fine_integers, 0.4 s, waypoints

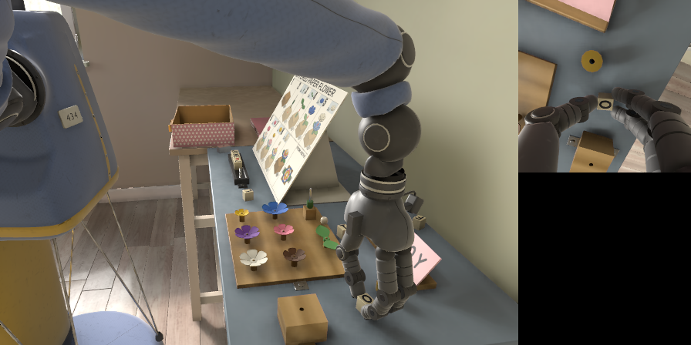R 755 -428 834, 0 0 -100, 44 -90 0, 18, tips 0 -21 177, 15 19 179, -15 20 178. Camera 590 -907 1235, -1 93 -38, 100 1 0
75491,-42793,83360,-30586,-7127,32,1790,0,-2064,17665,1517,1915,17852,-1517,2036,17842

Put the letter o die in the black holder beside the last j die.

75120,-41914,87538,-30600,-7209,34,371,0,-1664,17536,1517,1660,17796,-1517,1641,17745
